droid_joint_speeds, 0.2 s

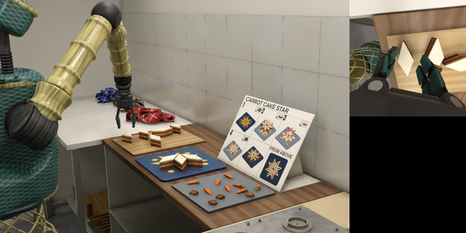R joints 137 -15 44 95 -27 -47 -3, 622 258 93, 1 0 -100, 90 -43 0, 58. Torso joints 591. Base. Camera -271 -1744 677, 49 84 -25, 86 -51 -4

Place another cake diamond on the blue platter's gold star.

[-0.08, -0.08, -0.06, -0.01, -0.02, 0.09, 0.01, 0.51, 0.000, 0.000, 0.000, 0.00]
